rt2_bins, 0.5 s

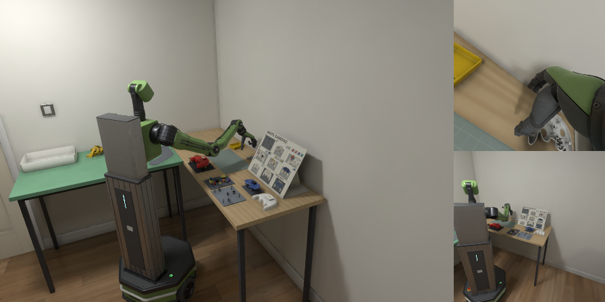R 693 -387 62, -3 1 -100, 84 -55 -3, 84, tips 15 -3 124, 24 96 125, 6 96 125, -10 40 66. Base. Camera -1192 -1254 892, 81 45 -38, 47 -88 -4

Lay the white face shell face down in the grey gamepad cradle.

0 128 128 128 128 128 128 32 128 128 128 128 128 128 128 128 128 128 128 128 120 129 98
